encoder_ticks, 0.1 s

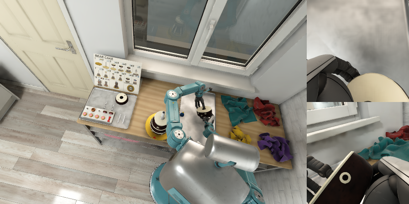R joints 61 -5 -86 87 -8 -74 141, 509 197 77, 36 72 -59, 90 -44 1, 40, tips 15 9 124, 15 85 126, 7 44 74. L joints 89 48 -88 71 110 -83 85, 528 241 91, -37 -80 -47, -21 -42 88, 57, tips 15 -12 124, 24 -84 125, 6 -84 125. Torso joints 259. Base. Camera -255 211 1263, 41 28 -87, 66 -75 7
2748,1988,1072,3038,1962,1212,3650,40,15,9,124,15,85,126,7,44,74,3057,2590,1049,2856,3301,1106,3012,57,15,-12,124,24,-84,125,6,-84,125,259,0,0,2048

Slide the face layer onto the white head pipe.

2728,2002,1077,3055,1900,1244,3700,28,16,19,123,16,75,125,7,44,71,3099,2603,1037,2927,3247,1100,3085,59,15,-11,124,24,-86,125,6,-84,124,259,0,0,2048
